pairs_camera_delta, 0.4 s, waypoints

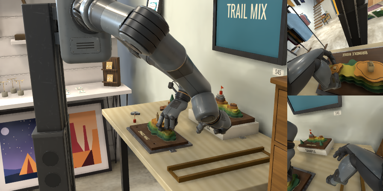R 236 118 1206, -21 55 81, 94 -12 33, 64, tips 17 6 124, 27 87 125, 6 87 125, -13 41 66. L 98 143 1394, -8 92 38, 62 -26 74, 14, tips 18 -25 107, 26 -66 109, 6 -45 65, -14 -43 58. Base. Camera 566, -3 -96 -27

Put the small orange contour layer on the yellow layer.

R: position x=+0 y=+0 z=+0 rotation rx=+0.0 ry=+0.0 rz=-0.1 grip=-1 thumb thumb_x=+0 thumb_y=+0 thumb_z=+0 index index_x=+0 index_y=+0 index_z=+0 middle middle_x=+0 middle_y=+0 middle_z=+0 ring ring_x=+0 ring_y=+0 ring_z=+0 | L: position x=+0 y=+4 z=+1 rotation rx=+0.0 ry=+0.0 rz=-0.1 grip=-6 thumb thumb_x=+1 thumb_y=-3 thumb_z=-1 index index_x=+0 index_y=+5 index_z=-2 middle middle_x=+0 middle_y=+0 middle_z=+0 ring ring_x=+0 ring_y=+0 ring_z=-1 | base forward=+0 left=+0 turn_left=+0.0
